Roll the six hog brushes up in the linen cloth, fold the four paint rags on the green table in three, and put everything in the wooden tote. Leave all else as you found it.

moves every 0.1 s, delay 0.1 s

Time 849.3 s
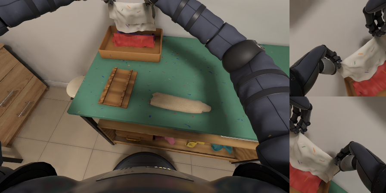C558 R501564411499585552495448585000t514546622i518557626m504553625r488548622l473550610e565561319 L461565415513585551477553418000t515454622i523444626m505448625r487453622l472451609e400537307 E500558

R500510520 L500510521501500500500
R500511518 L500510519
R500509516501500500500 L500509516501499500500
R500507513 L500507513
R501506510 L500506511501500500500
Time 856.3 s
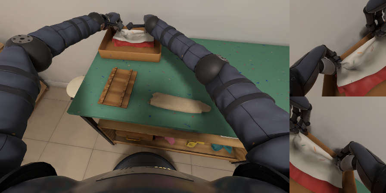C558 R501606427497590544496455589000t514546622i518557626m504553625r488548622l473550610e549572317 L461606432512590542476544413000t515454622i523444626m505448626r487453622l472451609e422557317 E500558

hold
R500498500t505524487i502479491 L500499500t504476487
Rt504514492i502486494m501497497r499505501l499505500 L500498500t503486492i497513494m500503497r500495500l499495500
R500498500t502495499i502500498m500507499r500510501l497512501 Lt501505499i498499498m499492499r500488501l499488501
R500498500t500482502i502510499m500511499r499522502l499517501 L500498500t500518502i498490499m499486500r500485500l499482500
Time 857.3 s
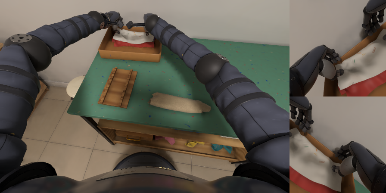C558 R501604427497590544496455589029t515525624i521568625m504568625r487568622l472570610e549571317 L461604432512590543476544413029t515476624i521432625m504431625r487432621l472432609e422557317 E500558

R500494500 L500494500
R500489500 L500489499
R500484499 L500484499
R500481497499500500500 L500481497e494484499
R499480494 L500480494499500500500
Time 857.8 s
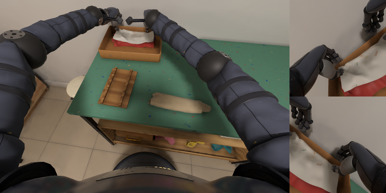C558 R501599427497590544496456590028t515525624i521568625m504568625r487568622l473570609e550569318 L461599431512590543477544413027t515474624i521432625m504432625r487432621l472430609e421554317 E500558

R500481492498500500500 L498481492498500500500
R500482491497500500500 L499483491497500500500
R498483490496500500500 L499483489496500500500
R498484488495500500500 L499484487495500501500
R498486486494500501500e508489502 L498485486494500501500
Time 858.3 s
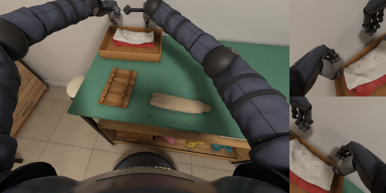C558 R500590423497591540496460591028t515525624i521568625m504568625r487568622l473570609e554566318 L460590427512591539477541412027t515474624i521432625m504432625r487432621l472430609e415546315 E500558

R499487485493500501500e507490502 L498487485493500501500
R499489485493500501500 L499489485493500501500
R498491486493500501500 L498490486493500500500
R498493488494500500500 L498493487494500500500
R498494489495500500500 L498495489494500501500
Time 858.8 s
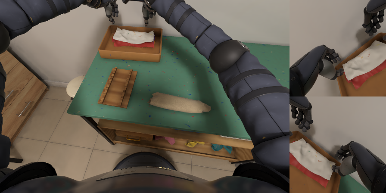C558 R499583414495596528497472596028t515525624i521568625m504568625r487568622l473570609e557562319 L459583418511596526476528407027t515474624i521432625m504432625r487432621l472430609e410539312 E500558

R499496490495500501500 L499496491495500501500
R499497493496499501500 L500497493496500500500
R500498496 L500498496
R500499498499500500500
hold
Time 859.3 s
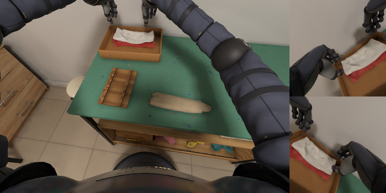C558 R499581410495597522496478597028t515525624i521568625m504568625r487568622l473570609e558560319 L458581414510598520476522405027t515474624i521432625m504432625r487432621l472430609e408537311 E500558

hold
B500500499
B498500490
R500500500 B495500473
R502500500 L503499499 B491500455
R504499500 B489501443
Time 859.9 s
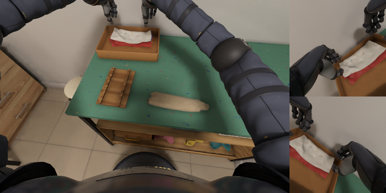C558 R499581409495598521496479598028t515525624i521568625m504568625r487568622l473570609e558560319 L459582414510597520476522405027t515474624i521432625m504432625r487432621l472430609e409537311 E500558

R504499499 L504499499500501501500 B488501439
B489501444
B491500455
L497500500 B494500471
R497500500 L497500500 B498500488
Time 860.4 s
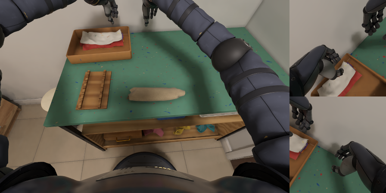C558 R499581410494598521496478598028t515525624i521568625m504568625r487568622l473570609e559560318 L459581414510598520475521406027t515474624i521432625m504432625r487432621l472430609e410537313 E500558

R496500500 L496500500
Le499496499
hold
hold
hold
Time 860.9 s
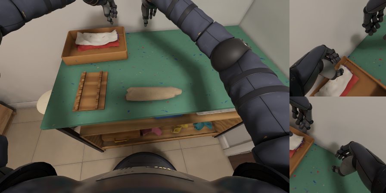C558 R499582409495598521496479598028t515525624i521568625m504568625r487568622l473570609e558560319 L458582414510598520475522405027t515474624i521432625m504432625r487432621l472430609e409536311 E500558

hold
hold
hold
hold
R506500490t500495500i500505500m500505500r500506500l500505500 L503500489499499500500t500506500i500494500m500494500r500494500l500494500
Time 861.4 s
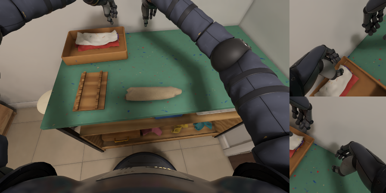C558 R499582410495598521496479598028t515525624i521568625m504568625r487568622l473570609e557560319 L458582414510598520475521405027t515474624i521432625m504432625r487432621l472430609e409537311 E500558

R512501480499500500500t500487500i500514500m500514500r500511500l500514500 L507501477499497500500t500514500i500486500m500486500r500486500l501488500
R517501471498499500500t500480500i500520500m500516500r500518500l500520499 L510500468499496500500t500522500i500478500m500484500r501484501l500483500
R520502465498499501500t500483500m500516500l500516499 L511501462498495500500t500523500i500478500m500479500r500480500l501482499
R521504463497499501500i500509500m500510500r500511500 L511503459497494500500m500485500r500484500e486485488
R520505463496499500500 L512505458497495500500t500508500r500490499e489486489
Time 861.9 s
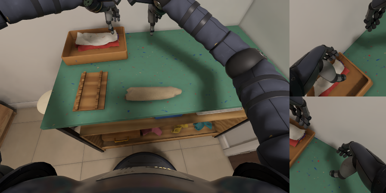C558 R507583396494598519496480598065t515506625i521588625m504586625r487586622l472591608e570566317 L463583399508598518482519403072t515497625i521408625m504411625r488411622l473409608e402532307 E500558

R519505462 L512505457497495501500l500497499
R519505462497500500500e531507487 L511506457496494501500l499497499
R518506462496499500500 L510506458496494500500
R518507462496499499500 L510506458497494500500
R517508462496499499500 L510507458497494500500
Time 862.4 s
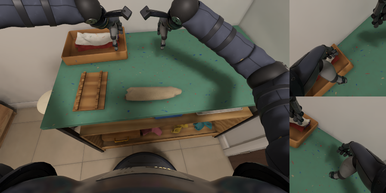C558 R517586375494599514495485599070t515504624i521589625m504589625r487589622l472592608e588571310 L469586375506599514493514401082t515502625i521405625m504405625r488404621l472404606e396527302 E500558

R516508462496499500500 L510508458496494500500e500494498
R515509462496499500500 L510509458495494500500e503493500
R514510463496499500500 L510510458496494500500e506495502
R513511464495499500500 L509511459496494500500
R513512464495499499500 L508512459496494500500
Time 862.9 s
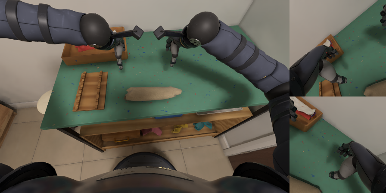C558 R525590356494599509493490599070t515504624i521589625m504589625r487589622l472592608e601575301 L474590354506599509504509400082t515502625i521405625m504405625r488404621l472404606e396524301 E500558

R512513465496499499500 L508513460496494500500
R511513467496499499500 L508513463496494500500e514499508
R510511471497499500500e515500485 L507512468496494500500e514498508
R508510476497499500500 L505511472496495501500
R506509481497499500500 L504509477497497500500
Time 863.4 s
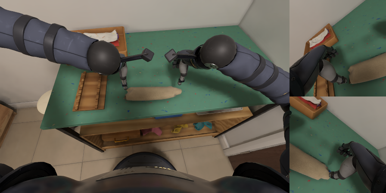C558 R532597336494600502491497600070t515504624i521589625m504589625r487589622l472592608e610578292 L478597331505600503516502401082t515502625i521405625m504405625r488404621l472404606e402524305 E500558

R504507485 L503507483498497500500
R501503491 L502504491
R501501497499500500500
L500500500
hold
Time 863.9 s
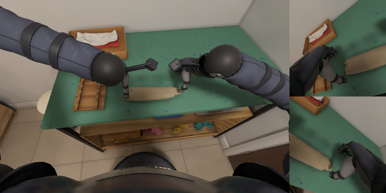C558 R534600330494600500491500600070t515504624i521589625m504589625r487589622l472592608e613578288 L479600325505600501520500402082t515502625i521405625m504405625r488404621l472404606e406525307 E500558

R499500500
R499503500 L500503500
R500508500 L500508500
R500512500500501499500 L500512500500501500500
R500513500 L500514500
R500514499 L500514500
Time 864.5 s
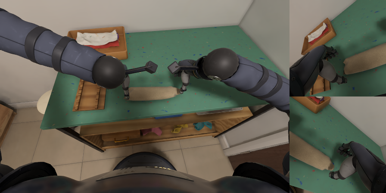C558 R534603330495600499491500600070t515504624i521589625m504589625r487589622l472592608e613580287 L479603325505600501519500402082t515502625i521405625m504405625r488404621l472404606e406527308 E500558

R500516498 L500515500499501500500e503507503
R500515499500501500500 L500515500e503506503
R500514499 L500514500
R500513499 L500514500
R500512499 L500512500
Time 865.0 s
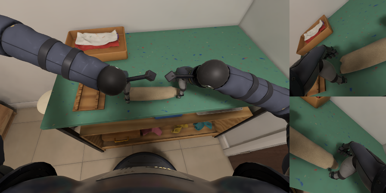C558 R534611330495600499492501600070t515504624i521589625m504589625r487589622l472592608e614583285 L479611325505600500518499402082t515502625i521405625m504405625r488404621l472404606e407532310 E500558

R500510500500501500500 L500510499500501500500
R500509500 L500508500
R500507499 L500506500
R500504499 L500505500
R500502500
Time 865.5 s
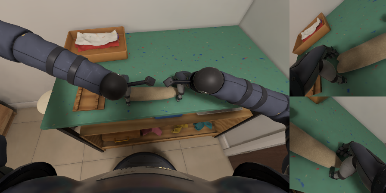C558 R534616329495600499493501600070t515504624i521589625m504589625r487589622l472592608e614586283 L479616325505600500517499401082t515502625i521405625m504405625r488404621l472404606e408536311 E500558

hold
hold
Rt500504500i500495500m500496500r500496500l500494501 L501500500t500496500i500506500m500504500r500505500l500503501
Rt500505500m500495500l500493501 L502500500m500505500
R500500500499500501500t500505500i500495500r500496500 Lt500496500i500506500r500506500
Rt500505500i500495500m500495500r500495500l500496500 L502500500t500496500i500506500m500505500r500505500l500506502
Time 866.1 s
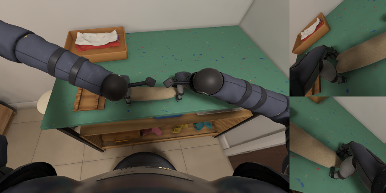C558 R534617329495600499493500600067t515506624i521587625m504588625r487588622l473588609e614586283 L480617325505600500517499401078t515500625i521408625m504407625r488407621l472405607e409536311 E500558

Rt500504500i500495500m500495500r500495500l500496500 Lt500496500i500506500m500505500r500505500l500510502
Rt500504500i500495500m500495500r500495500l500496500 Lt500496500i500506500m500505500r500505500
Rt500504500i500495500m500495500r500495500l500496500 Lt500496500i500506500m500505500r500505500l500506500
Rt500504500i500495500m500495500r500495500l500496500 Lt500496500i500506500m500505500r500505500l500504500
Rt500504500i500495500m500495500r500495500l500496500 Lt500496500i500505500m500505500r500505500l500504500
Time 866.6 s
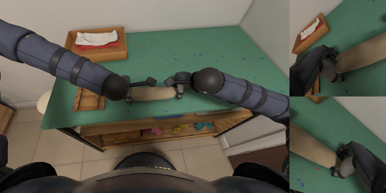C558 R534617329494600498493501600052t515513624i521579625m504581625r487580622l473580609e614586282 L480617325505600500517499401063t515494625i521418625m504414625r488415621l472417609e409537312 E500558

Rt500504500i500495500m500495500r500494500l500496500 Lt500496500i500505500m500505500r500505500l500505500
Rt500504500i500495500m500495500r500494500l500496500 Lt500496500i500505500m500505500r500505500l500504500
Rt500504500i500495500m500495500r500494500l500496500 Lt500496500m500505500r500505500l500504500
Rt500504500i500495500m500495500r500494500l500495500 Lt500495500i500504500m500505500r500505500l500505500
Rt500505500i500495500m500495500r500494500l500495500 Lt500495500i500504500m500505500r500505500
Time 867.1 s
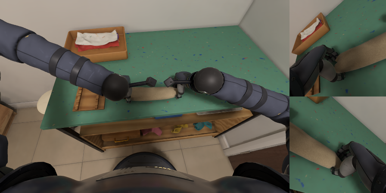C558 R534617329495600498493501600041t515518624i521572625m504575625r487572622l472575609e614586282 L480617325505600500517499401051t515489625i521425625m504421625r488422621l472423609e409537312 E500558

Rt500505500i500495500m500495500r500494500l500495500 Lt500495500i500504500m500505500r500505500l500505500
Rt500505500i500499500m500495500r500494500l500495500 Lt500495500i500504500m500505500r500505500l500505500
Rt500505500i500501500m500495500r500494500l500495500 Lt500495500i500504500m500505500r500505500l500505500
Rt500505500m500495500r500494500l500495500 Lt500495500i500504500m500505500r500505500l501505500
Rt500505500m500495500r500494500l500494500 Lt500494500i500505500m500505500r500505500l501506500
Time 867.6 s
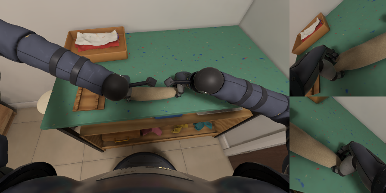C558 R534617329495600498493501600028t515525625i521568626m504567625r487562622l472566609e614586282 L480617325505600500517499401036t515481625i521430625m504429625r488431621l472431609e409537312 E500558

Rt500505500m500495500r500494500l500494500 Lt500494500i500505500m500505500r500504500l500506500
Rt500505500m500495500r500494499l500494500 Lt500494500i500505500m500505500r500505500l500505500
Rt500506500m500495500r500494499l500494500 Lt500494500i500506500m500505500r500505500l500505500
Rt500506500m500495500r500494500l500494500 Lt500493500i500506500m500505500l500506500
Rt500506500m500495500r500495500l500494500 Lt500493500i500507500m500505500r500505500l500506500
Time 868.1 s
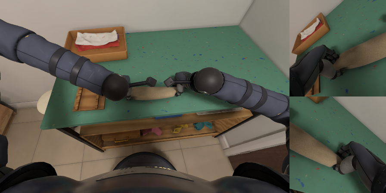C558 R534617329495600498493501600018t515531625i521569626m504560625r487553621l472557609e614586282 L480617325505600500517499401023t515474625i521435626m504437625r488438621l472439609e409537312 E500558

Rt500507500m500494500r500496500l501494500 Lt500492499i500507499m500505500r500505500l500506500
Rt500507499m500494500l501495500 Lt500492499i500508499m500505500l500506500
Rt500508499m500494500 Lt500492499i500508499m500505500r500505500l500506500
Rm500494499 Lm500505500r500505500
Rt500504499m500493499 Lt500498499m500506499r500505500
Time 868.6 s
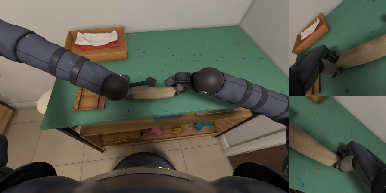C558 R534617329494600498493501600010t515536626i521569626m504553626r487547622l473549610e614586283 L480617325505600500517499401010t515468625i521442626m504444626r488445622l472448610e409537312 E500558

Rt501509497i500496499m500497498r500506500l500507500 Li500503499m500506499r500505500
Rt501511497i500495499m501497498l500506500 Lm500506499r500505500
Ri500495499 Lm500506500
Lt501492498i499505498m501501499
R500501500 Lt501489497i499507498m501501498
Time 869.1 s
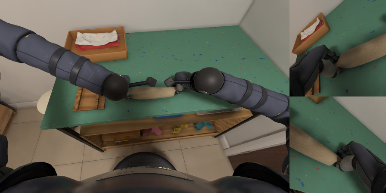C558 R534617329494600498493501600005t515539625i521567625m504552626r487552621l473554610e614586283 L480617325505600500517499401008t514470625i521443626m503450626r488452622l472451609e409537312 E500558

Lt501489498
hold
hold
R500499500 L500499501
R499497500 L500497501
